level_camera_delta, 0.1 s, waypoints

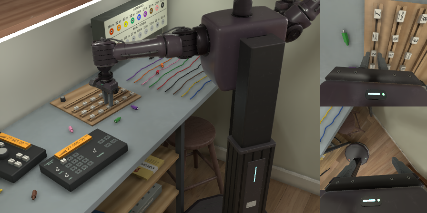R 586 709 1843, 0 100 0, 95 0 31, 110. L -271 987 1619, 0 100 0, -76 0 65, 23. Base. Camera 1038, -1 53 85, 100 3 0

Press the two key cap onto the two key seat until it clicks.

R500500500 L499511501501499500500 B499501500
